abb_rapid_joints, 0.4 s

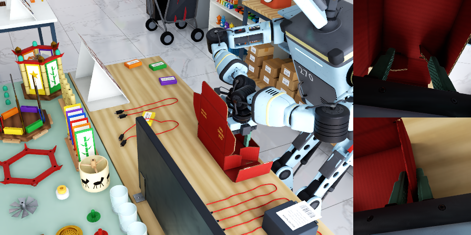R joints 105 27 -101 116 39 -82 97, 502 -74 40, 56 1 -83, 0 -100 -1, 16. L joints 115 29 -98 99 88 -82 -19, 501 114 78, 0 0 -100, -100 -2 0, 60. Torso joints 409. Base. Camera 1136 1114 987, -30 -77 -56, -94 35 1
T_ROB_R: MoveAbsJ [105.2,27.3,-101.3,116.3,39.3,-81.8,97.0], vmax, fine, tool0;
T_ROB_R: g_MoveTo 16.4;
T_ROB_L: MoveAbsJ [115.2,29.3,-97.6,98.8,87.8,-81.9,-19.3], vmax, fine, tool0;
T_ROB_L: g_MoveTo 60.1;
Set_torso [408.6];
Set_base [0.0,0.0,0.0];

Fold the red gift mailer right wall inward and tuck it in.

T_ROB_R: MoveAbsJ [105.0,27.3,-101.8,115.9,38.3,-82.5,97.4], vmax, fine, tool0;
T_ROB_R: g_MoveTo 14.9;
T_ROB_L: MoveAbsJ [115.1,29.4,-97.7,98.8,87.6,-81.8,-19.3], vmax, fine, tool0;
T_ROB_L: g_MoveTo 60.2;
Set_base [0.0,0.1,0.0];
